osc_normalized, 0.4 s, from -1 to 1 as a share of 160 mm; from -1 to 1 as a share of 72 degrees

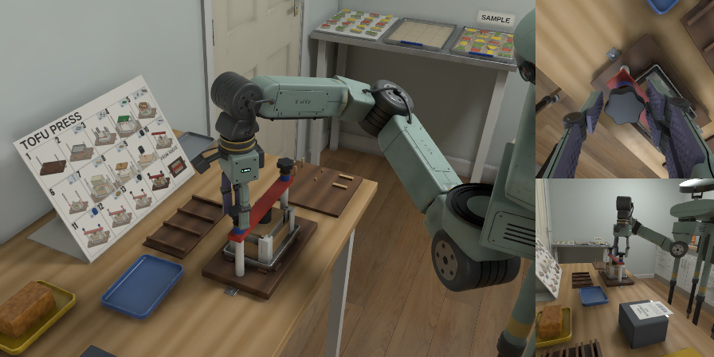R 657 56 180, 0 0 -100, 76 -65 0, 47. Base. Camera 235 795 802, 37 -76 -54, -89 -45 1

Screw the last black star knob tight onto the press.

[0.000, 0.000, 0.000, 0.000, 0.000, 0.645, 0.22, 0.000, 0.000, 0.000]
